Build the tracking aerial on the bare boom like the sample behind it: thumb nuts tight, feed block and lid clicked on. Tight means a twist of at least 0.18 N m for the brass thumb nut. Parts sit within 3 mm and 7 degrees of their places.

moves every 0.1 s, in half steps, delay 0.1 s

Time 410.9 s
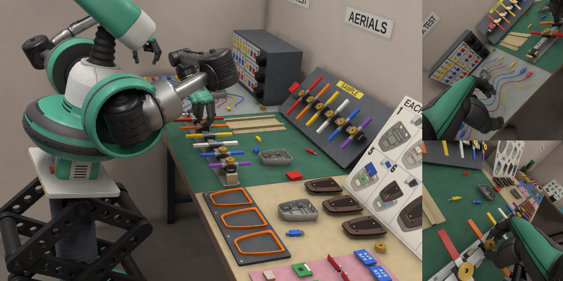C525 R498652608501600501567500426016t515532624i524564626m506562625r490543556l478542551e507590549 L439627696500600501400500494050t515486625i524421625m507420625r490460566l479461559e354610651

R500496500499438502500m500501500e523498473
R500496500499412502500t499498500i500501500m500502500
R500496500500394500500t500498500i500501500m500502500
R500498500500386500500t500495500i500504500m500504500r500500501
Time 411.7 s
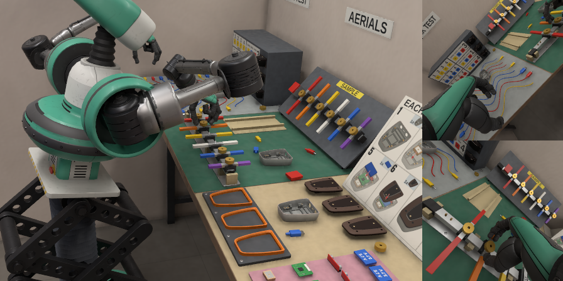C525 R498651608500600500587500550034t515522624i524571626m507571625r490540560l478540554e521586526 L439627696500600500400500494050t515486625i524421625m507420625r490460566l479461559e353610651

R501500498501388503500
R501500498501394503500r500500504l501500504e520526420
R503500499501402503500l500500502
R504498500501410503500
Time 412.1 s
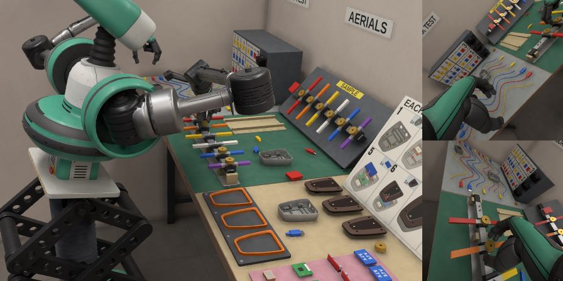C525 R498651607500600500524500597035t515522624i524571626m507572625r490540565l479539559e527590507 L439627696500600501400500494050t515486625i524421625m507420625r490460566l479461559e354610651

R504498501501414503500
R502500501500414500500
R502500501500408500500e506584524
R502500501499400502500
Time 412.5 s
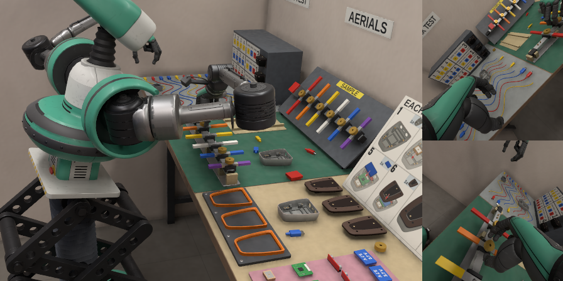C525 R498651607501600500461500592035t515522624i524571626m507572625r490540566l479539560e528598503 L439627696500600501400500494050t515486625i524421625m507420625r490460566l479461559e354611651

R502502501499392502500
R501500503502388501500
R499500502502384501500
R499500502500384500500e464492606
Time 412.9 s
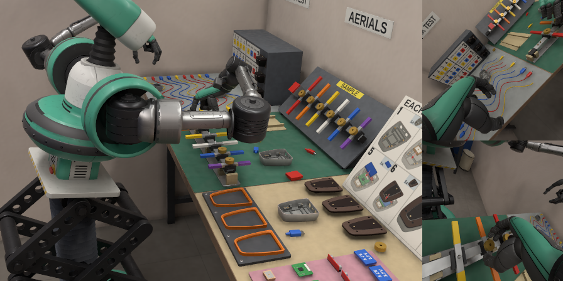C525 R499651608499600501407499538035t515522624i524571626m507572625r490540566l479539560e527611517 L439627696500600501400500494050t515486625i524421625m507420625r490460566l479461559e353610651

R499500502499384497500
R499500502500384496500e447468600
R497502501499384497500e442448589
R500500500499384497500e442442574
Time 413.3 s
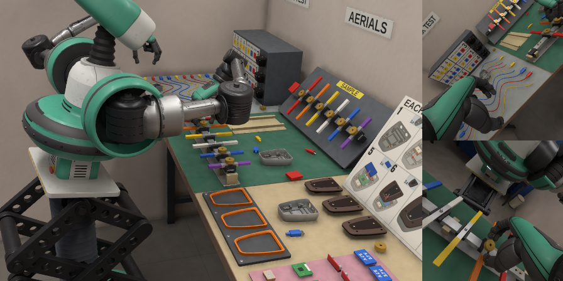C525 R498651608499600501411499455035t515522624i524571626m507572625r490540566l479539560e518609538 L439627696500600501400500494050t515486625i524421625m507420625r490460566l479461559e353610651

R502498501499414497500e455456551
R502498501499460497500
hold
hold
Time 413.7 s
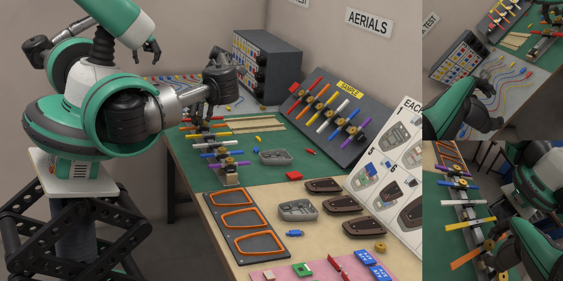C525 R498651608499600500443500418035t515522624i524571626m507572625r490540566l479539560e510600549 L439627696500600501400500494050t515486625i524421625m507420625r490460566l479461559e353610651

R503500499501500498500
hold
Rt500502501i500495500m500496500
R500498500501504498500t500508501i500493500m500491500
R500498500500506500500t500511501i500493500m500489500
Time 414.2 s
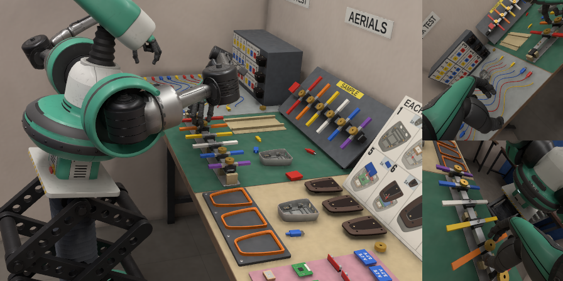C525 R498651608500600501443500418034t515522624i524570626m506571625r490540566l479539560e510600549 L439627696500600501400500494050t515486625i524421625m507420625r490460566l479461559e353610651

R501500498500510500500t500506500i500493500m500494500
R501500498500516500500t500506499i499498499m500500499
R500500500500532500500t501509497i499494498m499495497l500500499
R502500501500550500500t503518494i498491497m499490496r500500497l501500497e522502470
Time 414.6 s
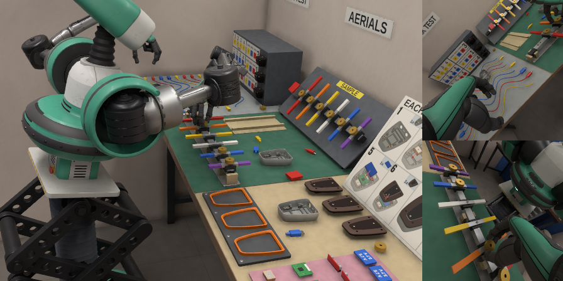C525 R498651608500600501437500422020t514529625i524564626m507565626r490540566l479539560e511601548 L439627696500600501400500494050t515486625i524421625m507420625r490460566l479461559e353610651

R501500498500580500500t504521493i498489497m499488496
R501500498500604500500t504522492i498487496m500488496r500500497l501501497e552502426
R501500498500614500500t504526490i498485495m500487495r500500497l501500497
R501498496500616500500t504529488i498484494m500487494l500500498e550490393
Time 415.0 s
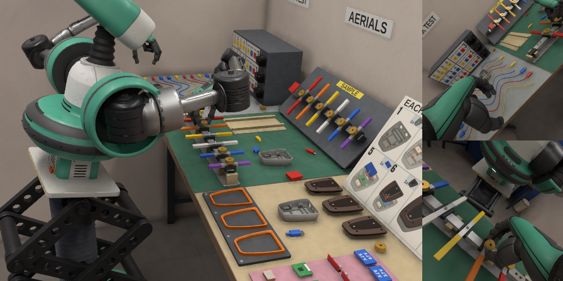C525 R498651608501600500406501467017t515531624i524564626m506562625r490540563l479539556e518601538 L439627696500600500400500494050t515486625i524421625m507420625r490460566l479461559e353610651

R501498496502618501500t504531487i497483494m499485493r500500497l500500498
R501500496502618501500t504529487i497484494m499486493r500500497l500500498e528466393
R499498497502614501500t505528488i497485495m499486494l500501498
R498498499502610501500t505526490i497486495m499488495r500501498l500501498e498428426
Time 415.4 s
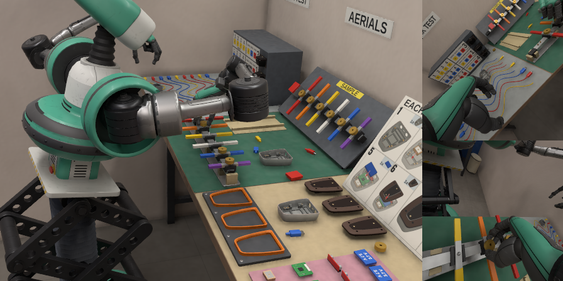C525 R499651608500600499413501549016t514532624i525563625m506562625r490540559l479539554e527597516 L439627696500600500400500494050t515486625i524421625m507420625r490460566l479461559e353610651

R498498499502596501500t505525490
R498498499503582499500i497487495r500501499l500501499
R497498501502574501500t505524491i497488496m500489495r499501499e460400500
R497498501500570500500l500501499e438382523
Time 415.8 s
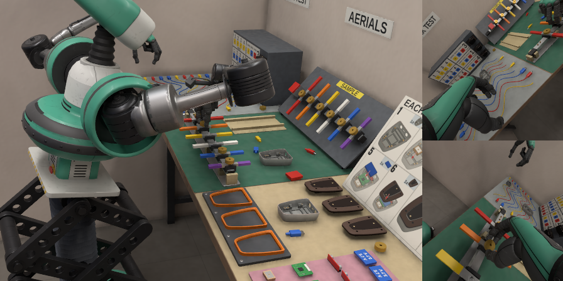C525 R498651607500600500466500594016t513532624i525563625m506562625r491541557l479541552e524582505 L439627696500600501400500494050t515486625i524421625m507420625r490460566l479461559e353610651

R498498499500566500500
R498498499500564500500i498488496r500501499e448432529
R497500501499568502500e488490521
R497500501499586502500t508525491i498487496m499487495r500501499e510522530
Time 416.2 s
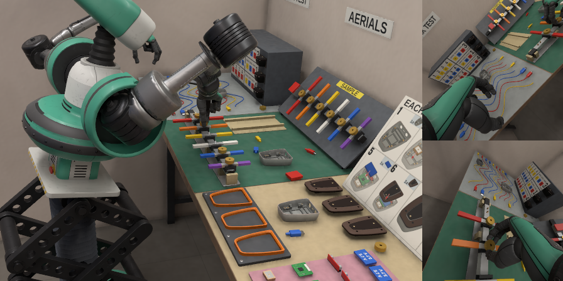C525 R498651607500600501513499599016t512532624i524563625m506563625r490542556l478542551e512561510 L439627696500600501400500494050t515486625i524421625m507420625r490460566l479461559e353610651

R499500502500604500500
R499500504499614497500e487514579
R499498504499612497500
R498500499500588500500t511524491i497491496
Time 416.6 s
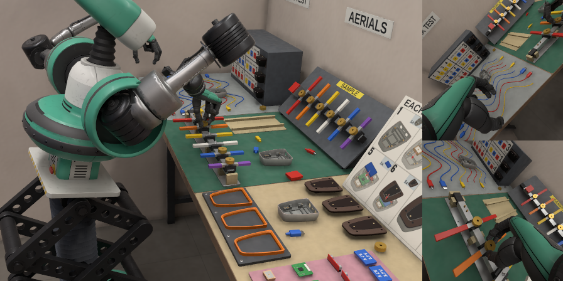C525 R498651608499600501574500568016t510531624i525561625m506564626r490543556l478542551e512564521 L439626696500600501400500494050t515486625i524421625m507420625r490460566l479461559e353610651

R501500498500558500500t510522492i498494498
R501498498500544500500t512521493i498495498
R501498498500492500500m500486494
Rt513521493
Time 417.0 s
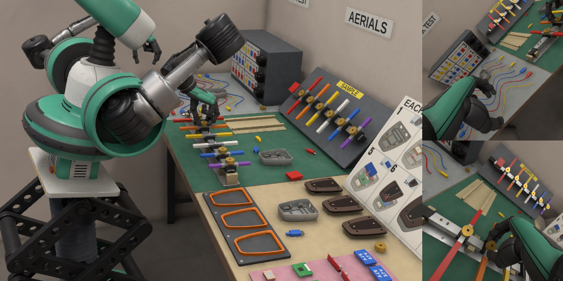C525 R497652608500600502597500524015t510532624i524560625m506565626r490543556l478542551e507566532 L439627696500600501400500494050t515486625i524421625m507420625r490460566l479461559e353610651

hold
hold
hold
R499498497500508500500t509523491i497491496m499485493
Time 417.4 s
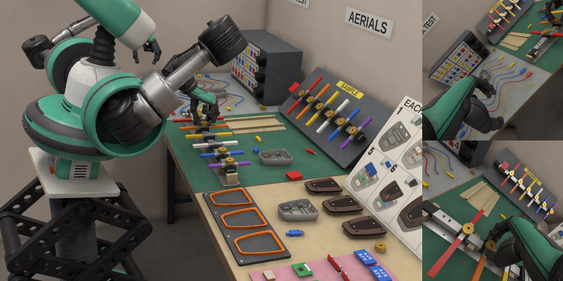C525 R497652608500600501594500535016t514532624i524561625m507565626r490543556l478542551e509566529 L439627696500600501400500494050t515486625i524421625m507420625r490460566l479461559e353610651

R499498497500518500500t509524491e489494513
R501498498500526500500t509525490i497490496
R501496498498530499500t509528488i497489496m499483492
R501498498500524500500t510530487i497488496m499482492
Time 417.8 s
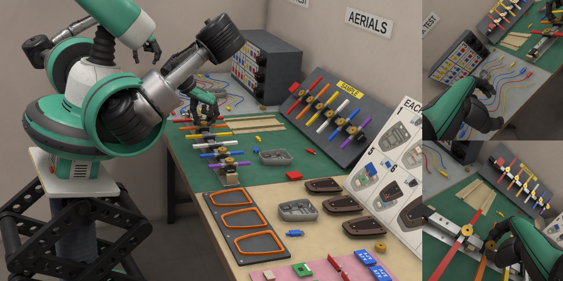C525 R497652608500600502597500525016t514532624i524561624m506565626r490543556l478542551e507566532 L439627696500600501400500494050t515486625i524421625m507420625r490460566l479461559e353610651

R501498498500516500500
R501498498500496500500m499481491
hold
hold
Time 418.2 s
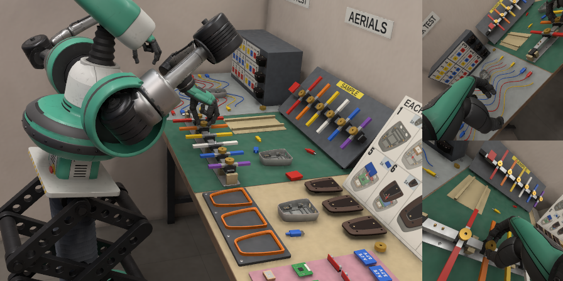C525 R497652608500600501599500517015t513532624i524560625m506565626r490543556l478542551e506566534 L439627696500600500400500494050t515486625i524421625m507420625r490460566l479461559e353610651

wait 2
Rt507519493i498492497m500489495
R501496498t501503499i500499499m500498499
Rt500499500i500501500m500501500
Rt500499500i500502500m500501500
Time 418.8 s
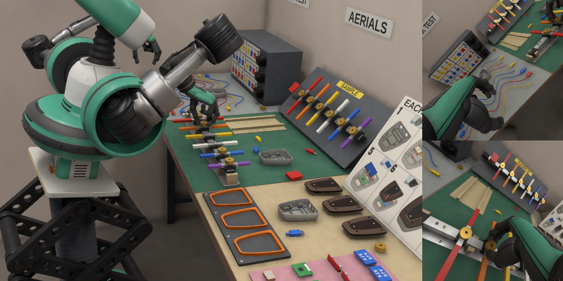C525 R497652608500600501598500519017t513531624i524561625m505565626r490543556l478542551e507566533 L439627696500600500400500494050t515486625i524421625m507420625r490460566l479461559e353610651

Rt501499500i500502500m500502500
R501496496t501498500i500502500m500502500
R507488488t501492500i499507500m500506500r500499502l500499502
R516482476t502486499i500515500m500511499r500499504l500499503
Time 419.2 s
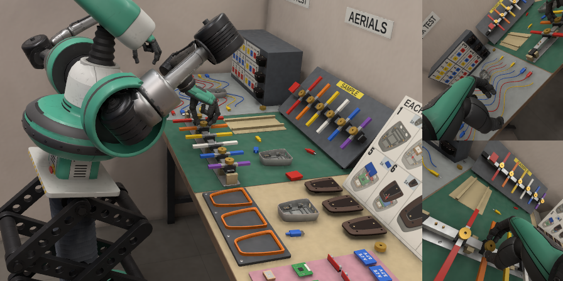C525 R497651608500600501598500518022t513529624i525564625m505567626r490543556l478542551e507566533 L439627696500600501400500494050t515486625i524421625m507420625r490460566l479461559e353610651

R535482453500498500500t501487500i499515500m501511499r500497505l501498506
R552488430500494500500t501492500i500509500r500499506l500500504e528486416
R563494415500492500500i500502500l500500502e528488397
R566496412500492500500r500501503l500500502e526496388
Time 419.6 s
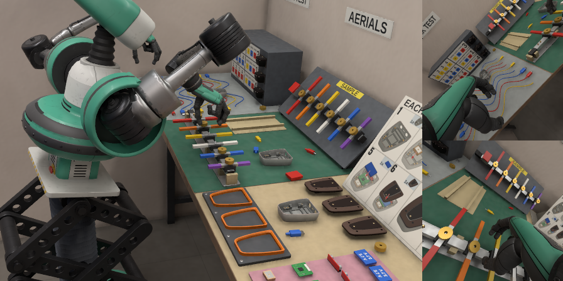C525 R505648598500600501598499520049t515515624i524580625m506579625r490540561l478540556e511564521 L439627696500600500400500494050t515486625i524421625m507420625r490460566l479461559e353610651

R566496412497492501500r500500502e521506384
R565496414497490501500r500500502
R563498413500490500500l501500501e519544372
R563500413500490500500r500500501l501500501e516566367
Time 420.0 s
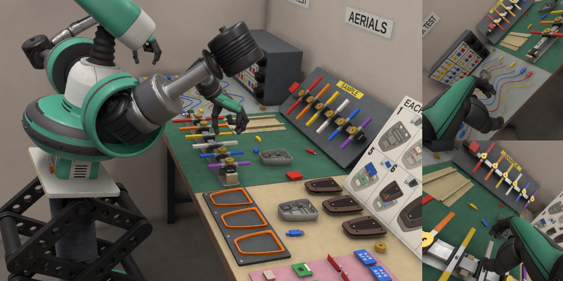C525 R519647580500600501596500527051t515514624i524579625m506580625r490540565l478540558e516565496 L439627696500600500400500494050t515486625i524421625m507420625r490460566l479461559e353610651

R566500412498492499500e505578369
R566500412498492499500l500499501e488584374
R566500412500492500500e470582382
R565500414500490500500e458578392
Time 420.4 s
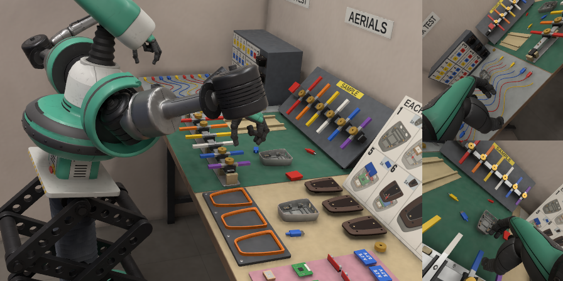C525 R533647561500600501594500533051t515514624i524579625m506580625r490540566l479539559e517581468 L439627696500600500400500494050t515486625i524421625m507420625r490460566l479461559e353610651

R565500414500490500500e450576406
R566500412498492499500e448570422
R566502412498492499500
R568502412499490497500
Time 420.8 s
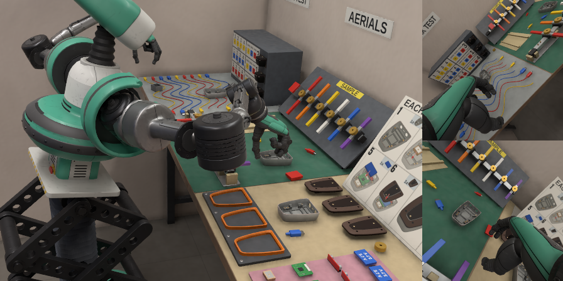C525 R547647542500600501592500540051t515514624i524579625m506580625r490540566l479539559e506597448 L439627696500600501400500494050t515486625i524421625m507420625r490460566l479461559e353610651

R568504412501490498500
R565502414500490500500
R565502414498490499500
R565504414498492499500
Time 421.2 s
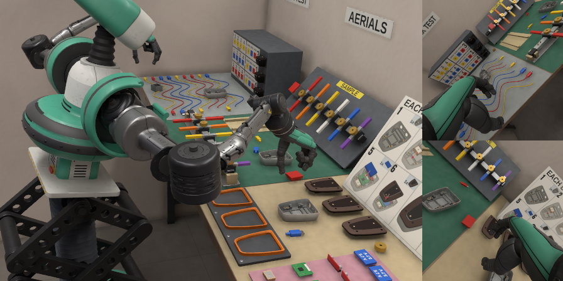C525 R561648523500600501589499546051t515514624i524579625m506580625r490540566l479539559e496607438 L439627696500600501400500494050t515486625i524421625m507420625r490460566l479461559e353610651

R565506414500492500500
R567504414501490498500
R568506412499490497500e496508500
R566506412498490499500e505504504
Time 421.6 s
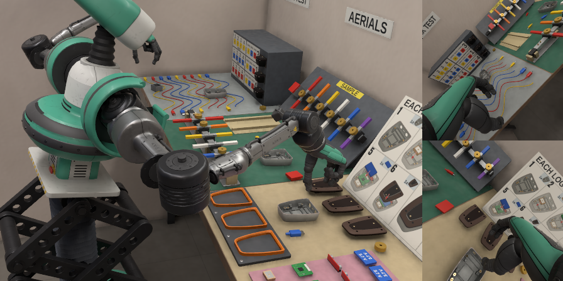C525 R576649505500600501585499552051t515514624i524579625m506580625r490540566l479539559e492610436 L439627696500600501400500494050t515486625i524421625m507420625r490460566l479461559e353610651

R565508414500490500500
R565510414501490498500
R565512414499492497500
R562514417498492499500
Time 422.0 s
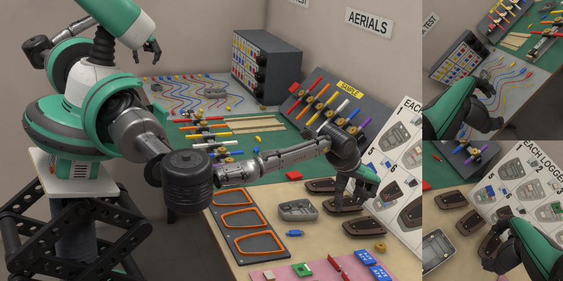C525 R590650486500600501581499558051t515514624i524579625m506580625r490540566l479539559e494609437 L439627696500600501400500494050t515486625i524421625m507420625r490460566l479461559e353610651

R556516427498494499500
R546518441
R528522461
R513522482
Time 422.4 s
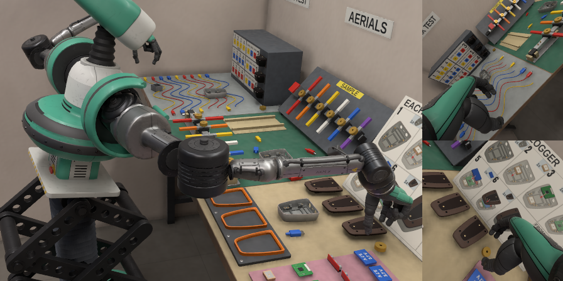C525 R602654471500600501579499561051t515514624i524579625m506580625r490540566l479539559e501604442 L439627696500600501400500494050t515486625i524421625m507420625r490460566l479461559e353610651

R505514493
R501504498
hold
hold
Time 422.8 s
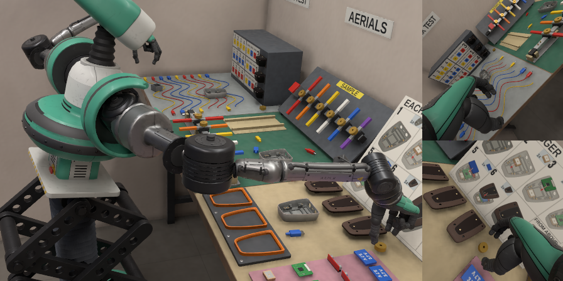C525 R603657468501600500579499561051t515514624i524579625m506580625r490540566l479539559e503604443 L439627696500600501400500494050t515486625i524421625m507420625r490460566l479461559e353610651

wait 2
R499498502
hold
R501500503
hold
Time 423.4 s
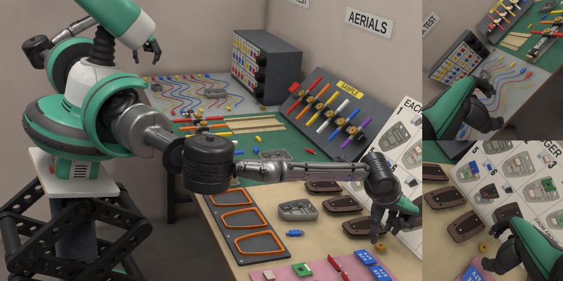C525 R603657468501600500579499561051t515514624i524579625m506580625r490540566l479539559e502604443 L439627696500600501400500494050t515486625i524421625m507420625r490460566l479461559e353610651

R500500500
hold
R498504499t500505500i500495500m500495500
R498516499500498500500
R498526499t500505500i500495500m500495500
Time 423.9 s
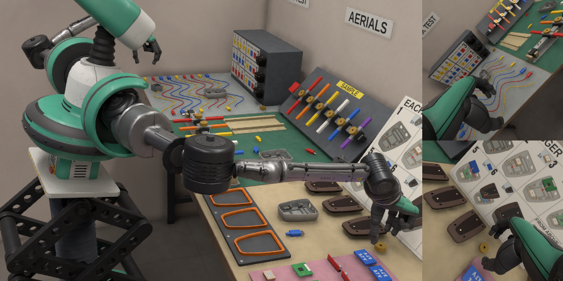C525 R603658469501600500579499561046t515516624i524577625m506577625r490540566l479539559e503604443 L439627696500600501400500494050t515486625i524421625m507420625r490460566l479461559e353610651

R500528500t500504500i500496500m500495500
R500524500t500504500i500496500m500496500
R500520500i500496500m500495500
R500514500t500504500i500496500m500495500
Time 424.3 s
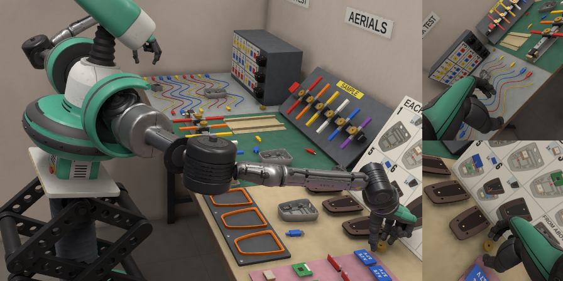C525 R603664469501600500578499562035t515521624i524571625m506571625r490540566l479539559e503605444 L439627696500600501400500494050t515486625i524421625m507420625r490460566l479461559e353610651

R500508500i500496500m500496500
Rt500504500i500496500m500495500
Rt500504500i500496500m500496500
Rt500505500i500496500m500495500
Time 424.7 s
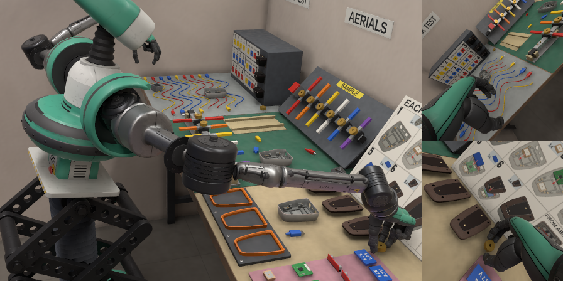C525 R603665469501600500579499562028t515523624i524566625m506566625r490540566l479539559e503605444 L439627696500600501400500494050t515486625i524421625m507420625r490460566l479461559e353610651

Rt500505500i500496500m500495500
Rt500506500i500496500m500495500
Rt500506500i500496500m500495500
Rt500502500i500495500m500499500
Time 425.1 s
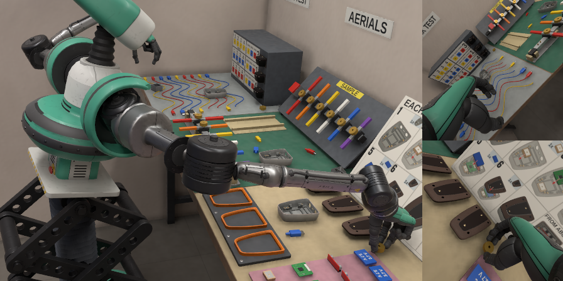C525 R603664469501600500579500562021t515525625i524562625m506560626r490540566l479539559e503605444 L439627696500600501400500494050t515486625i524421625m507420625r490460566l479461559e353610651

R501504498t500499499i500509500m500511499
R501498498t500496499i500514499m500516499
R501492498501502498500t500496499i499515499m500512499
R500486500503508499500i499505500m500504500
